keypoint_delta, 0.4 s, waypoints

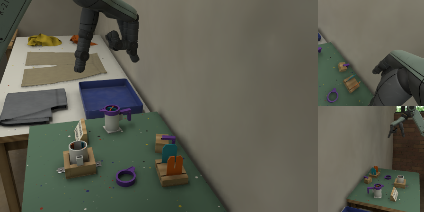R -95 197 594, 0 100 0, 79 0 62, 81, tips 20 -13 147, 20 121 150, 8 53 90, -14 49 80. Base. Camera 597, 2 45 89, 100 -5 0

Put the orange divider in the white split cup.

R501500501496500497503501502t500500500i500504498m500500500r500499501 B595500499
